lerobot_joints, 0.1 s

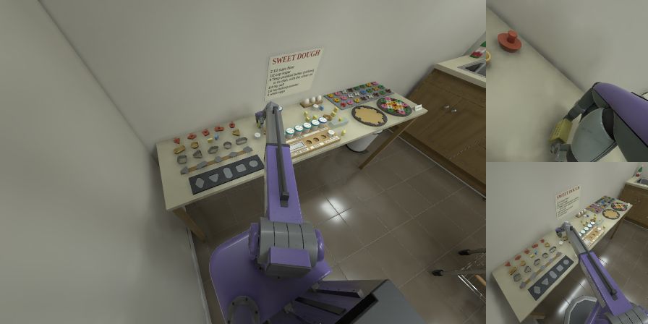R joints 32 81 274 23 -51 -40, 794 -386 27, 0 -1 -100, 100 -3 0, 13, tips 15 23 122, 15 67 123, 6 36 87, -9 31 78, -18 32 70. Torso joints 700. Base. Camera 22 136 811, 53 -27 -80, -45 -89 0
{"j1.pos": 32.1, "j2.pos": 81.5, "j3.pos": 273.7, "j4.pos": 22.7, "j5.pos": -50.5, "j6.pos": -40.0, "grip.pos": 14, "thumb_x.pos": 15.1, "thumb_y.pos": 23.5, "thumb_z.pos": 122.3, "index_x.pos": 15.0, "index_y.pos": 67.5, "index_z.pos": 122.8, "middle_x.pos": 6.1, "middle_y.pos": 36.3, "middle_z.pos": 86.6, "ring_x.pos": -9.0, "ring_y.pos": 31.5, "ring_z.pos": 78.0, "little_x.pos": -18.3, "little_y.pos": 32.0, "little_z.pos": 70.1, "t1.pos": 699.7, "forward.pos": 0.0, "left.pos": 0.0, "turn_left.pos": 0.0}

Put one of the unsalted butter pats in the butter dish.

{"j1.pos": 32.1, "j2.pos": 81.8, "j3.pos": 272.9, "j4.pos": 22.6, "j5.pos": -50.8, "j6.pos": -39.8, "grip.pos": 0, "thumb_x.pos": 15.1, "thumb_y.pos": 30.3, "thumb_z.pos": 120.6, "index_x.pos": 16.1, "index_y.pos": 59.2, "index_z.pos": 121.9, "middle_x.pos": 6.1, "middle_y.pos": 34.8, "middle_z.pos": 83.1, "ring_x.pos": -9.0, "ring_y.pos": 30.5, "ring_z.pos": 74.6, "little_x.pos": -16.5, "little_y.pos": 30.9, "little_z.pos": 66.4, "t1.pos": 699.8, "forward.pos": 0.1, "left.pos": -0.1, "turn_left.pos": 0.0}
